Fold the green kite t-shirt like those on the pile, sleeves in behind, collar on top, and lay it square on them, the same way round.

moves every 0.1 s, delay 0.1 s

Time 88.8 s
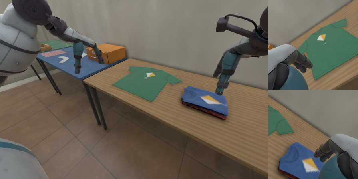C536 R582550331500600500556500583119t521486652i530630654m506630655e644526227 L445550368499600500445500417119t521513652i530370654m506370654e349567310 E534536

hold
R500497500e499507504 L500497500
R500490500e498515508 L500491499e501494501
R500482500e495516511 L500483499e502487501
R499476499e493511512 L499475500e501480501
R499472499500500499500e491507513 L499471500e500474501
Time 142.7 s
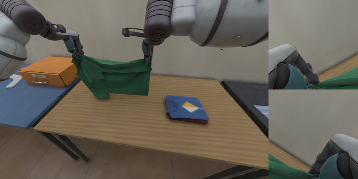C540 R518555376503597524512476596000t519547653i528564655m505562654e620502294 L422555389502597523493523403000t519453653i533437655m505438654e347567283 E508540

R502513517 L502514517
R502513518e496507506 L502513518499500500500
R502514518e497507505 L503513518
R503512519500500500500e497507505 L502512518
R503513518499500501500e497508505 L502513518
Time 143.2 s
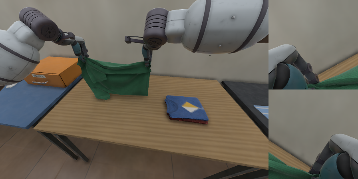C540 R519562386503597522512477597000t519547653i528564655m505562654e618506297 L423562398502598522492522403000t519453653i533437655m505438654e351572287 E508540

R503512518 L502512518500500500500
R502514518 L503514518499500500500
R502514518500500500500 L503513518
R502514517 L502514518
R502514517499500500500 L502515517500500501500
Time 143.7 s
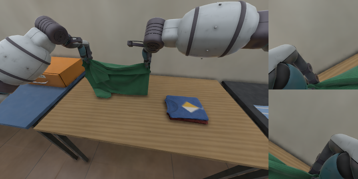C540 R520569395503598521513479597000t519547653i528564655m505562654e616511301 L424569407502598521492521402000t519453653i533437655m505438654e356575292 E508540

R502514516 L502515516e507503507
R503515516e495506505 L502515516500500500500
R503515516 L502515516
R502514516500499500500 L502514516500500500500
R502516516 L502515516499499500500
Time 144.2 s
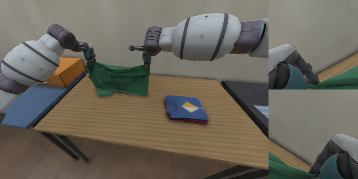C540 R521577404503598520513480597000t519547653i528564655m505562654e613516304 L426577416502598520492520402000t519453653i533437655m505438654e360578296 E508540

R502516517499500501500 L502515517
R502516517 L502516517500500500500
R502515516 L502515516
R502515515e493505505 L502515515500500500500
R502513514500500500500e494506505 L502513514
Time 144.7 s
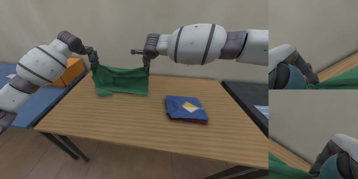C540 R522585412502598518512482598000t519547653i528564655m505562654e610522307 L427585425502598518492518402000t519453653i533437655m505438654e366581300 E508540

R502511512e495506504 L502511512499500500500
R501509509 L501508509
R500506506500500500500 L501506506
R500503502
hold
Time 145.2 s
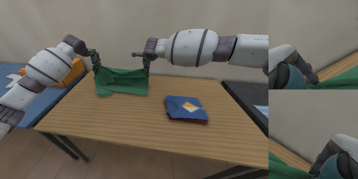C540 R523591418502599517513483598000t519547653i528564655m505562654e606524309 L427591431502599517492517402000t519453653i533437655m505438654e370582303 E508540

L499500500
hold
hold
hold
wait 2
R500501498501500500500 L500501497501500500500
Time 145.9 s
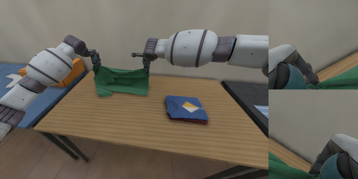C540 R523591418502598517513483598000t519547653i528564655m505562654e607524309 L427591431502598517492517402000t519453653i533437655m505438654e370583303 E508540

R500502495502500500500 L500502494502500500500
R499504491503500499500 L499504491503500500500
R498505488504500499500 L499505488504500500500
R497507485505500499500 L498508485505500500500
R498509483506500499500 L497508484506500499500
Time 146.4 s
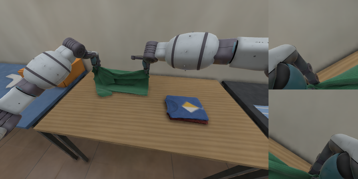C540 R523592415503598522513478597000t519547653i528564655m505562654e609525308 L427592427501598521492521403000t519453653i533437655m505438654e366584299 E508540

R498511483506500499500e508505496 L498510483506500499500
R498512483506499500500e508505496 L498511483506500499500e482503477
R497511483506499500500 L498512483506500499500e483503476
R498510483506500499500 L497510484507500500500
R498513483506500499500 L498513484507500500500
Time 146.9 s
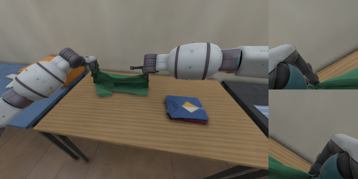C540 R521597407504594533512467594000t519547653i528564655m505562654e613529306 L426597419503594533493533406000t519453653i533437655m505437654e358587287 E508540

R498512485507500499500 L498513485506500499500
R498513485506500499500 L498513485506500499500
R498513486506500499500e503510499 L498513485507500499500
R498514485506500499500e501510500 L498514485507500500500
R498514485506500499500e500513500 L498514486506500500500
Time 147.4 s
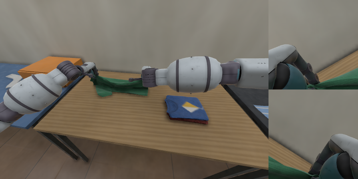C540 R520603399505590543511456589000t519547653i528563655m505562654e616535305 L425603411504590544493544411000t519453653i533437655m505437654e351591275 E508540

R498513486506500499500e500512500 L498514486505500499500
R499514486506500499500 L498514486505500499500
R498515485505500499500 L498515486505500500500
R498512486505500499500 L498513486505500500500
R498513486504500500500 L498513485504500500500
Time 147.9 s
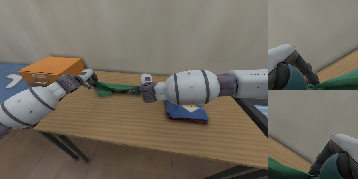C540 R519610392507585553510447584000t519547653i528563655m505562654e617542304 L424610404504585553493553416000t519453653i533437655m505437654e347594264 E508540

R498514485503500500500e497510501 L499513485504500500500
R498513485503501499500 L498513486503500500500
R498512486503500499500 L498513486503500500500e497505484
R498511487502500500500 L498512488e497504486
R500509490502500500500 L499509490502499500500e498504488
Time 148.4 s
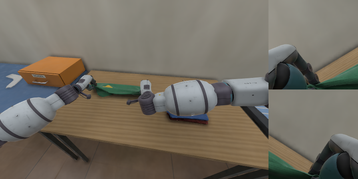C540 R518617384507581558510441580000t519547653i528563655m505562654e616548305 L423617397504581558493559419000t519453653i533437655m505437654e345598254 E508540

R499507492 L500506492e499503491
R499506494 L500506494
L499503497
hold
hold
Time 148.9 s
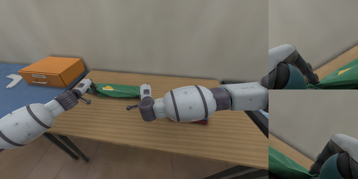C540 R518620381507580560510440579000t519547653i528563655m505562654e616551304 L423620393504580560494560420000t519453653i533437655m505437654e345599250 E508540

hold
R500501498 L500501499
R500503496501500500500 L500503497501500500500
R500505494 L499505494
R499506493502500499500 L499506492502500499500
R499507491 L499508490
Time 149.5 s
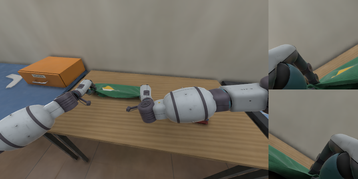C540 R518621379507579560510439579000t519547653i528563655m505562654e616552304 L422621392504579561494561421000t519453653i533437655m505437654e345600249 E508540

R498509489502500500500e498506501 L499509489502500500500
R498509488502500500500e497506501 L498508489
R498509488e497507501 L499509488502500500500
R499507489501500499500e498507500 L498508490
R499507491e498507500 L499508491
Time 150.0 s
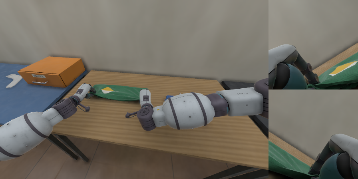C540 R517625374508577563510437577000t519547653i528563655m505562654e615555304 L422625386505577563494564423000t519453653i533437655m505437654e345603242 E508540

R499505494501500500500e498505500 L499504494501500500500
R499504495e497503501 L500504495
Re499502500
L500501499
R500500500
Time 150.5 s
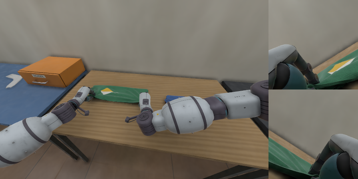C540 R517628371508577564509436576000t519547653i528563655m505562654e615558304 L421628383505576564494564424000t519453653i533437655m505437654e345604238 E508540

hold
hold
R500498503 L500498502
R501495505 L501495505499500500500
R502491509498500500500 L501491509498500500500
R502488511497500500500e501487501 L501487512497500500500
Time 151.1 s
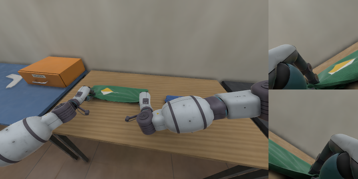C540 R517626372508577563510436576000t519547653i528563655m505562654e615556304 L421627385505577564494564423000t519453653i533437655m505437654e345603241 E508540

R502484514497500501500e502483501 L501483514497500500500
R502481516496500501500 L502481516496500500500
R502480518495500501500 L502480517495500500500
R503480518495500500500 L502480517495500501500
R503480517495500501500e503481499 L502480517495500501500
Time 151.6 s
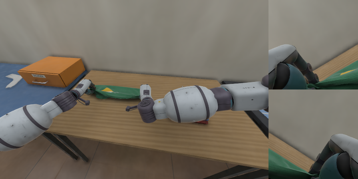C540 R518618380508581558511442581000t519547653i528563655m505562654e617548304 L422618392504581558494558419000t519453653i533437655m505437654e344595253 E508540

R502480517495500501500e501480500 L503479517495501500500
R502479517495500501500e502482499 L502479517494501500500
R502480517494499501500e501482499 L502479517494500500500
R503479517494499501500 L502479517494500500500
R502479517494500501500 L502480517494500500500
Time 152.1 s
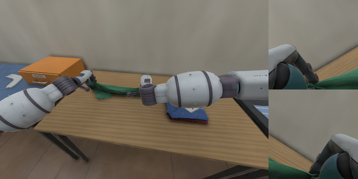C540 R519607389506587549511450586000t519547653i528563655m505562654e618538304 L424607401504587549493549413000t519453653i533437655m505437654e346590265 E508540

R502479517494500501500 L502478517494500500500
R502479517494500501500e498480500 L502479516494500501500
R503479516494500501500e497479500 L502478516494500501500
R502478515494500501500e497482500 L502478515494500500500
R502478515493500501500 L502478515494500500500
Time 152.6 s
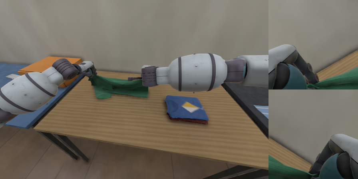C540 R520598396505591540512459591000t519547653i528563655m505562654e617531304 L425598409503592540493540409000t519453653i533437655m505437654e350588276 E508540

R502478515493499501500 L502478514494500501500
R502480513494499501500 L502480513494500501500
R502483510496500500500 L502482511495500500500
R501487507497500500500 L501486508496500500500
R500489506498500500500 L500489505497500500500
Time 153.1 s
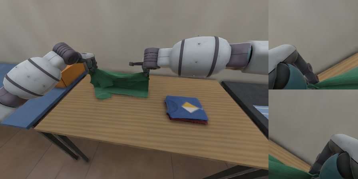C540 R521589403504595530512470595000t519547653i528563655m505562654e615525304 L425589415502595530493530405000t519453653i533437655m505437654e356584288 E508540

R500494503e498494500
R500498501499500500500
L500500500
hold
hold
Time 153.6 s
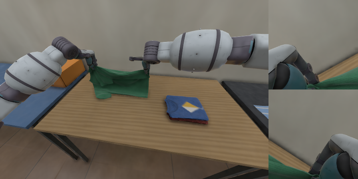C540 R521585404504596527512473595000t519547653i528563655m505562654e614522304 L426585416502596527493528404000t519453653i533437655m505437654e358583291 E508540

hold
hold
hold
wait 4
R500501497501500500500 L500501497501500500500e496497497
R499503494502500500500 L499503495502500500500
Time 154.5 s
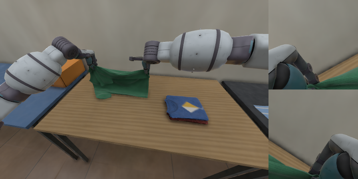C540 R521585404504596527512472595000t519547653i528563655m505562654e614522304 L426585416502596528493528404000t519453653i533437655m505437654e358583290 E508540

R499505491503500500500 L498505491503500500500
R498506489503500500500 L498506489503500500500
R499508487504500499500 L498508487504500500500
R499510485505500499500e505504498 L499510486505500499500
R498512485505500499500 L499511485505500499500
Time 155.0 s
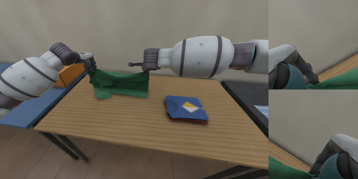C540 R520588398504594534512465593000t519547653i528563655m505562654e617524303 L425588410503594534493535406000t519453653i533437655m505437654e352583282 E508540

R498512485504500499500 L498512485505500500500
R498512485504500500500 L497512485505500500500
R498513485505500500500 L498513485504500499500
R498513486505500499500e502510500 L499513486504500499500
R498514487505500499500e499507501 L498514487505500500500
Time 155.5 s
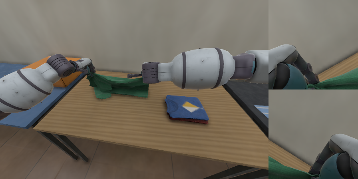C540 R519594391505591542512458590000t519547653i528563655m505562654e618528302 L424594404503591542493542409000t519453653i533437655m505437654e347584273 E508540

R498514487505500499500 L498514488505500500500
R498514487504500499500 L498514487505500500500
R499517487504500499500 L499517487504500499500
R499514489504500499500 L499515488504500499500
R498515488504500500500e498511502 L498515489504500500500
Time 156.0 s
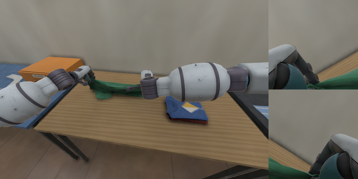C540 R519602385506587549511450586000t519547653i528563655m505562654e619535303 L423602398504587550493550413000t519453653i533437655m505437654e343586263 E508540

R498515488504500500500 L498515488504500500500e494502485
R498515487504500499500 L498515488504500500500e494501484
R499513488504500499500 L498513488504500500500
R499515487503500499500 L499515488503500500500
R498515488503500500500 L499515488503500500500
